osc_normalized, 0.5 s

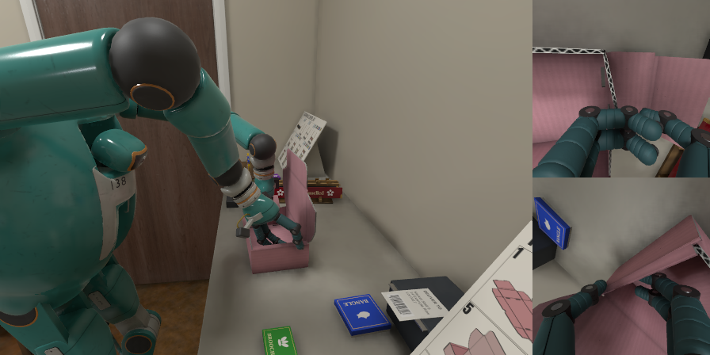R 525 -97 59, 58 -4 -81, -63 60 -48, 39, tips 0 -29 146, 12 30 147, -12 26 146. L 488 121 26, 3 18 -98, -4 98 18, 0, tips 0 31 129, 12 23 93, -12 22 91. Base. Camera 430 -647 425, 8 94 -33, 100 -9 -2

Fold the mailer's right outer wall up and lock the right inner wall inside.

[-0.007, -0.006, 0.036, -0.073, -0.064, 0.145, 0.60, 0.000, 0.009, -0.003, 0.000, -0.017, 0.000, 0.000, 0.000, 0.000, 0.000, 0.000, 0.000, 0.000, 0.000, 0.000, 1.00, 0.000, 0.000, 0.000, 0.000, 0.000, 0.000, 0.000, 0.000, 0.000, 0.000, 0.000, 0.000]
